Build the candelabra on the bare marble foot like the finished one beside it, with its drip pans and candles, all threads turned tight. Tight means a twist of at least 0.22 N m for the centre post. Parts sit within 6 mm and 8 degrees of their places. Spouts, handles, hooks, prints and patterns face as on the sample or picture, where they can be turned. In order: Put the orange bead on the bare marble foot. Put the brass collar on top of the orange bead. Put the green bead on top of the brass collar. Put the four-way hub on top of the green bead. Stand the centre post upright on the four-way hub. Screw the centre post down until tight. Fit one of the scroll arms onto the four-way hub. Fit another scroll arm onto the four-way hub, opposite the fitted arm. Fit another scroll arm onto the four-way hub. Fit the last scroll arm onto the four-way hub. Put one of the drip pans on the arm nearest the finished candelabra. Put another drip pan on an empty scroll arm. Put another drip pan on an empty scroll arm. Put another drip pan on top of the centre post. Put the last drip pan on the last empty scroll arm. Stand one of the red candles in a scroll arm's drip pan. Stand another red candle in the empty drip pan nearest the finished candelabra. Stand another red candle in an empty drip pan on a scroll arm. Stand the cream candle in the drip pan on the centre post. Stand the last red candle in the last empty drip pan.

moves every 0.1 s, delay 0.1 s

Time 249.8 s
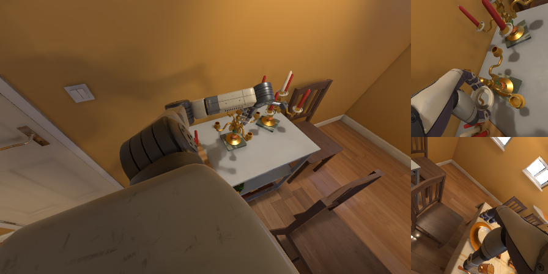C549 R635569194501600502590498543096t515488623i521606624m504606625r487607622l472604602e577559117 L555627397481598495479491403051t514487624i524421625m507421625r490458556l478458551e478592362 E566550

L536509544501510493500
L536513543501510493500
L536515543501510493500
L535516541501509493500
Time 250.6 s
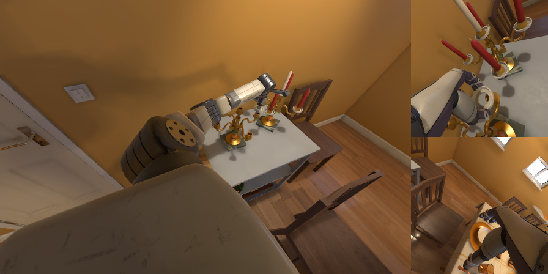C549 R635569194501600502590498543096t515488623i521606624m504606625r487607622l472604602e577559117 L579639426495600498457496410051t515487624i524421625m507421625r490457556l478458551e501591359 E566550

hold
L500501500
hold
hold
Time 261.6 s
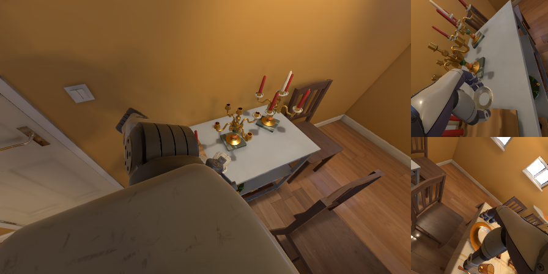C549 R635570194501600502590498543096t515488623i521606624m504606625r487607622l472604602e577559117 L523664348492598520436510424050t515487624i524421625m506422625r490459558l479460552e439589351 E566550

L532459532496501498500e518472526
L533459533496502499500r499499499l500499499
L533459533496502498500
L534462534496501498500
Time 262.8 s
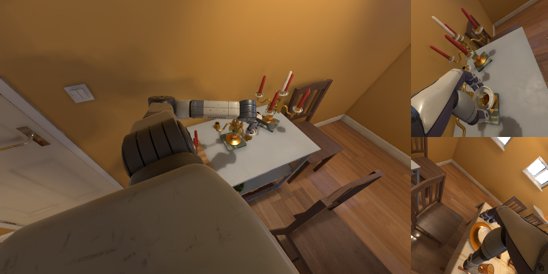C549 R635569194501600502590498543096t515488623i521606624m504606625r487607622l472604602e577559117 L560641383498600505432502427050t515487624i524421625m506422625r490458556l478458551e460588360 E566550

L499500500500500500500
hold
hold
L498505501
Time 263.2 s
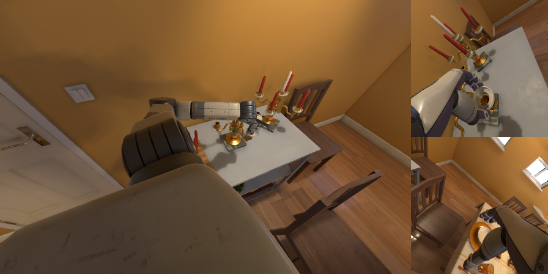C549 R635569194501600502590498543096t515488623i521606624m504606625r487607622l472604602e577559117 L560641383498600505432502427050t515487624i524421625m506422625r490458556l478458551e461588361 E566550

L497510502
L497513502
L499511501501500499500
L500507500
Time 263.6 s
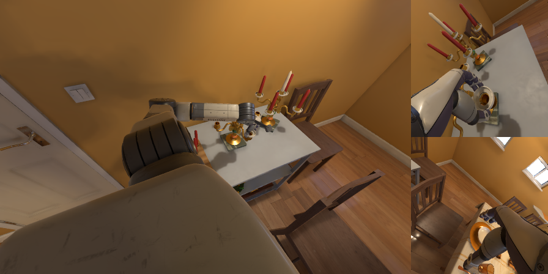C549 R635569194501600502590498543096t515488623i521606624m504606625r487607622l472604602e577559117 L559644384498600505432503427050t515487624i524421625m506422625r490458556l478458551e460589360 E566550

hold
hold
hold
L499505501
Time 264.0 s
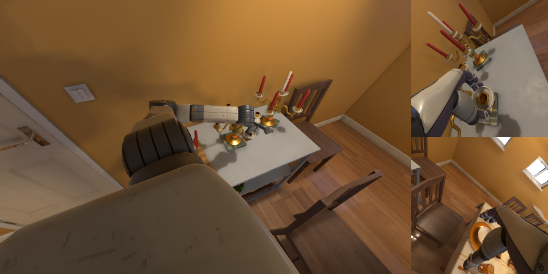C549 R635569194501600502590498543096t515488623i521606624m504606625r487607622l472604602e577559117 L559646384499600506432504427050t515487624i524421625m506422625r490458556l478458551e460590360 E566550

L500509501
L500513501
L500511501
L500508501
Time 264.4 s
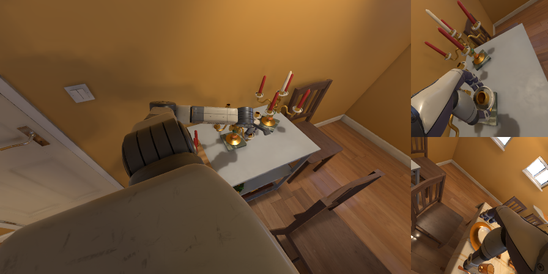C549 R635569194501600502590498543096t515488623i521606624m504606625r487607622l472604602e577559117 L559649384499600506432503427050t515487624i524421625m506422625r490458556l478458551e460592359 E566550

hold
hold
hold
hold
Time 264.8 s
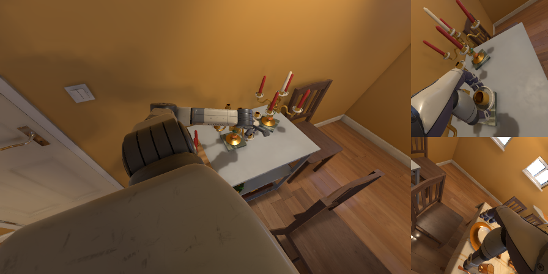C549 R635569194501600502590498543096t515488623i521606624m504606625r487607622l472604602e577559117 L560650384499600506432503427050t515487624i524421625m506422625r490458556l478458551e460592359 E566550

L500500501t500489499i499506499m500504499r500499500
Lt500497500i500502500m500501500r500499500
Lt500501500i500499500m500499500r500501500
L500500501t500503500i500496500m500497500r500501500
Lt500505500i500494500m500493500l500500501
Lt500509500i500491500m500490500r500501502l500501501
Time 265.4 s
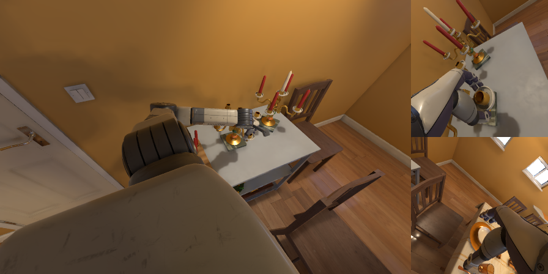C549 R635569194501600502590498543096t515488623i521606624m504606625r487607622l472604602e577559117 L559650384499600506432503427058t515491624i525417625m506419625r490458556l478458551e460592358 E566550

Lt500505500i499493500r500501506l500502503
Ll501502506
L500495499t500501500i499498500m500498500l501501503
L499481499i500499500r500500502l501502503
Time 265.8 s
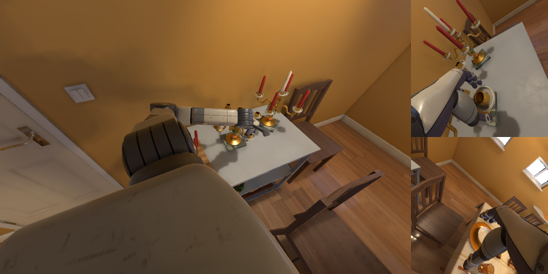C549 R635569194501600502590498543096t515488623i521606624m504606625r487607622l472604602e577559117 L559650384499600506432503427070t515496624i524411625m506411625r490459562l478460556e460592359 E566550

L495469496499498500500m500499500r500500502l501501503
L481471488499491500500r500500502e485476508
L466481479499485500500r500500502
L456492474500481500500r500500502l500500501
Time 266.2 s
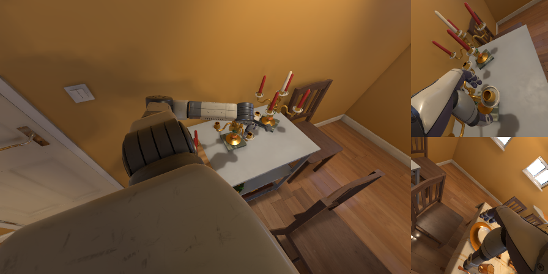C549 R635569194501600502590498543096t515488623i521606624m504606625r487607622l472604602e577559117 L553639380499600505440503420072t515497624i524410625m506410625r490460565l479461559e455583361 E566550

L453499473500480499500
L452507473499479499500
L454513473499480500500
L454520473499479500500
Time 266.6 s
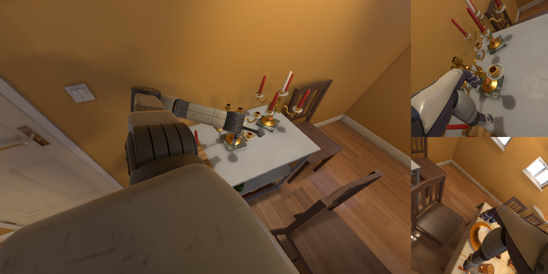C549 R635569194501600502590498543096t515488623i521606624m504606625r487607622l472604602e577559117 L535641370499600504464503407072t515497624i524410625m506410625r490460566l479461559e445577360 E566550

L454524474499480500500
L453527474499480500500e478514480
L454528474500480500500e478516478
L455529474500480500500e478518475
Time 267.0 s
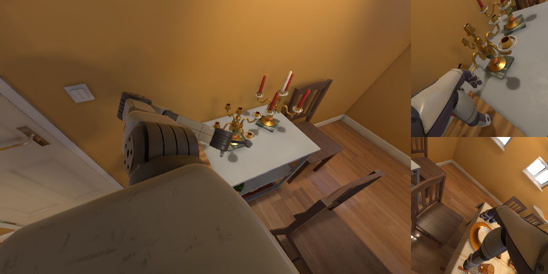C549 R635569194501600502590498543096t515488623i521606624m504606625r487607622l472604602e577559117 L517651359499600503490503401072t515497624i524410625m506410625r490460566l479461559e436582352 E566550

L456530474500481500500e477518472
L455530474499481500500e476515470
L456529474499481500500e477514468
L455529474499480500500e477512467
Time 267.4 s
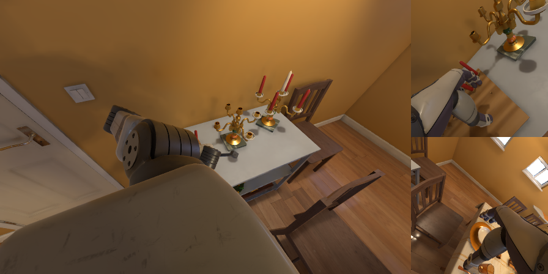C549 R635569194501600502590498543096t515488623i521606624m504606625r487607622l472604602e577559117 L499663349499600502516502401072t515497624i524410625m506410625r490460566l479461559e427588341 E566550

L455529474500480500500e478510467
L455529474500480500500
L456529474500481499500
L456528474499481499500e481503464
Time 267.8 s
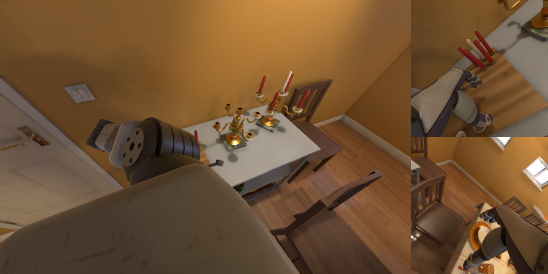C549 R635569194501600502590498543096t515488623i521606624m504606625r487607622l472604602e577559117 L480675338500600501545501411072t515497624i524410625m506410625r490460566l479461559e418591327 E566550

L457527475499482500500e483501468
L463523479499484500500e487501473
L472518484500488500500e491501478
L486509492500493500500
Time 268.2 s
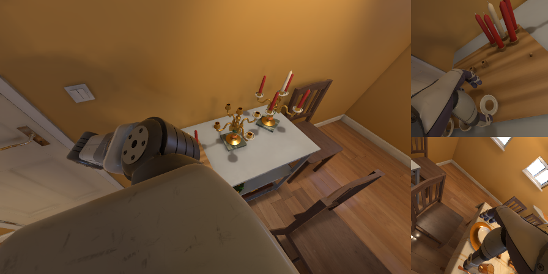C549 R635569194501600502590498543096t515488623i521606624m504606625r487607622l472604602e577559117 L467683331500600501561500420072t515497624i524410625m506410625r490460566l479461559e413592316 E566550

L495504497
hold
hold
L501510500
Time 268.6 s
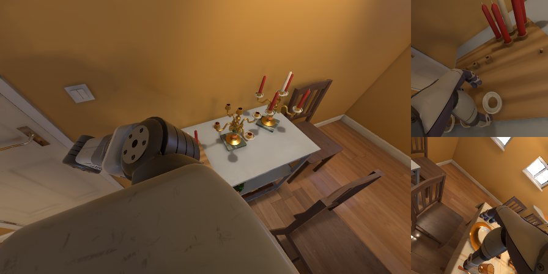C549 R635570194501600502590498543096t515488623i521606624m504606625r487607622l472604602e577559117 L466684330500600500562500422072t515497624i524410625m506410625r490460566l479461559e412592315 E566550

L502520500
L501526499
L501523500500500499500
L500519500e506509499
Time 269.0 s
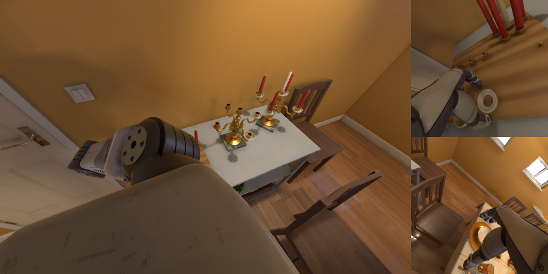C549 R635570194501600502590498543096t515488623i521606624m504606625r487607622l472604602e577559117 L466693330500600500562500422072t515497624i524410625m506410625r490460566l479461559e415597312 E566550

L500515500
L500509500
L500504500
hold
